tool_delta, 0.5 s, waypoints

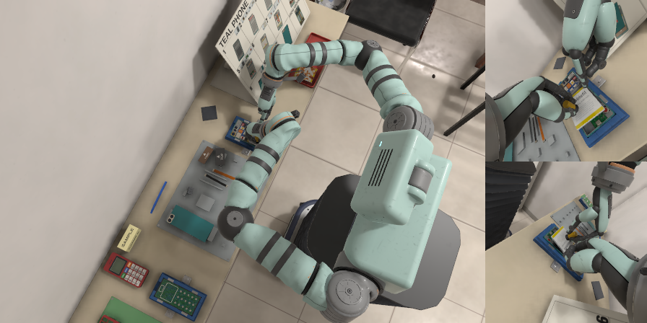R 71 1211 540, 0 100 0, -47 0 -88, 0, tips 27 68 75, 18 89 104, 4 33 53. L 46 1206 445, 10 99 -8, 89 -13 -44, 3, tips 11 -31 104, 22 -48 105, 4 -47 105. Base. Camera 1257, 0 96 29, 100 0 0

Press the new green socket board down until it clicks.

R500500500t500501499i500501500m500500500 L500499504501503496497t503485494i497509496m500507497
